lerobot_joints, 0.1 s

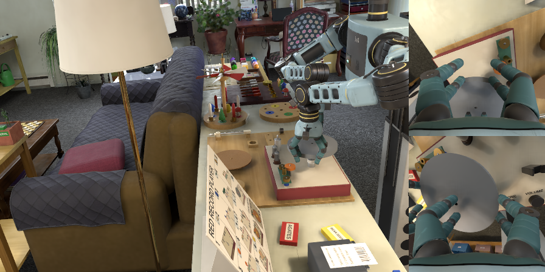R joints 58 10 -85 119 -127 91 32, 279 94 164, 8 24 -97, -33 -91 -26, 66, tips 19 -40 131, 19 42 131, -19 42 131, -19 -40 131. L joints 99 71 -118 136 -104 74 47, 330 236 154, 0 1 -100, 94 -34 0, 45, tips 18 31 131, 19 -30 131, -19 -31 131, -19 31 131. Torso joints 753. Base. Camera 589 1355 772, 6 -91 -42, -100 -2 -10
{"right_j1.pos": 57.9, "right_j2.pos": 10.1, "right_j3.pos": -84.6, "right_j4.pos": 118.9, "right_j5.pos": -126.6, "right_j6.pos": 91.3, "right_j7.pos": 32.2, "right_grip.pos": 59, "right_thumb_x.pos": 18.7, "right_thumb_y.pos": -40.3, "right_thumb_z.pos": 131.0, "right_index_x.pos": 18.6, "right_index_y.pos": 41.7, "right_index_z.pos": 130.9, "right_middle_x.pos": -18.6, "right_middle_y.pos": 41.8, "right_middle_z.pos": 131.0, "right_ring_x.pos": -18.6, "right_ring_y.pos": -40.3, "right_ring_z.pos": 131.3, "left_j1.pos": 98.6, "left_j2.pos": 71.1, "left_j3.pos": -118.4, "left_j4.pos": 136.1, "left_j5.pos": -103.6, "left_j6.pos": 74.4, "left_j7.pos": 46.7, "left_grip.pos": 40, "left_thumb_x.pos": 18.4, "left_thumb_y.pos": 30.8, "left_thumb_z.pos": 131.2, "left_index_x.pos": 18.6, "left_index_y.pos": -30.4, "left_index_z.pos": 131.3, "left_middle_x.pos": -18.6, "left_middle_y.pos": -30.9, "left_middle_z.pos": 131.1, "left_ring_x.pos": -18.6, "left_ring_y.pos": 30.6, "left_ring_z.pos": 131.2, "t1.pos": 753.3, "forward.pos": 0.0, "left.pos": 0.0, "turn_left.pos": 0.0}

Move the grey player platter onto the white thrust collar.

{"right_j1.pos": 57.8, "right_j2.pos": 9.7, "right_j3.pos": -84.6, "right_j4.pos": 118.4, "right_j5.pos": -127.3, "right_j6.pos": 90.4, "right_j7.pos": 32.0, "right_grip.pos": 45, "right_thumb_x.pos": 18.7, "right_thumb_y.pos": -40.5, "right_thumb_z.pos": 131.0, "right_index_x.pos": 18.6, "right_index_y.pos": 17.8, "right_index_z.pos": 128.0, "right_middle_x.pos": -18.6, "right_middle_y.pos": 16.7, "right_middle_z.pos": 127.0, "right_ring_x.pos": -18.6, "right_ring_y.pos": -40.6, "right_ring_z.pos": 131.3, "left_j1.pos": 98.4, "left_j2.pos": 70.6, "left_j3.pos": -118.4, "left_j4.pos": 136.4, "left_j5.pos": -103.4, "left_j6.pos": 73.9, "left_j7.pos": 47.1, "left_grip.pos": 41, "left_thumb_x.pos": 18.4, "left_thumb_y.pos": 30.9, "left_thumb_z.pos": 131.1, "left_index_x.pos": 18.6, "left_index_y.pos": -30.1, "left_index_z.pos": 131.1, "left_middle_x.pos": -18.6, "left_middle_y.pos": -31.0, "left_middle_z.pos": 129.8, "left_ring_x.pos": -18.6, "left_ring_y.pos": 29.8, "left_ring_z.pos": 130.7, "t1.pos": 753.4, "forward.pos": 0.0, "left.pos": 0.0, "turn_left.pos": 0.0}
